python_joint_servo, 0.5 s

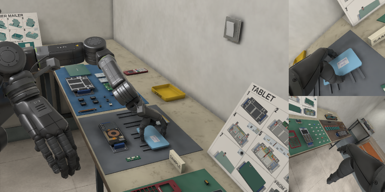R joints 112 66 -71 119 -105 110 -106, 431 -326 253, 0 0 -100, 88 -48 -1, 96, tips 15 -12 123, 21 106 124, 4 106 125, -13 107 122, -28 104 102. L joints 102 28 -108 89 57 -77 99, 605 162 18, 1 0 -100, -86 -50 -1, 68, tips 15 -5 124, 23 -89 125, 6 -89 125, -10 -43 56, -22 -42 51. Torso joints 231. Base. Camera 675 -837 647, -10 90 -42, 99 11 2
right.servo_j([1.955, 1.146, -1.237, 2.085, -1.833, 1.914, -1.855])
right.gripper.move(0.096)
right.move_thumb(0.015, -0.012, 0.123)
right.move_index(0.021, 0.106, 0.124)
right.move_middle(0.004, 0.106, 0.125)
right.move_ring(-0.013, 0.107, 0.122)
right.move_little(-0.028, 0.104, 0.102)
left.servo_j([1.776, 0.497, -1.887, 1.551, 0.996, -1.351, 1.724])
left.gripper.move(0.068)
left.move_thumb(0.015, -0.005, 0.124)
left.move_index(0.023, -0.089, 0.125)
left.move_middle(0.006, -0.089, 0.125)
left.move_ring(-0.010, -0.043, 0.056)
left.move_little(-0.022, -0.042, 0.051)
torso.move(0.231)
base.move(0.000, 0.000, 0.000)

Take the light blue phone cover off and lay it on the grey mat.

left.gripper.move(0.076)
left.move_thumb(0.015, -0.001, 0.124)
left.move_index(0.024, -0.093, 0.125)
left.move_middle(0.006, -0.093, 0.125)
left.move_ring(-0.011, -0.043, 0.056)
left.move_little(-0.021, -0.041, 0.051)
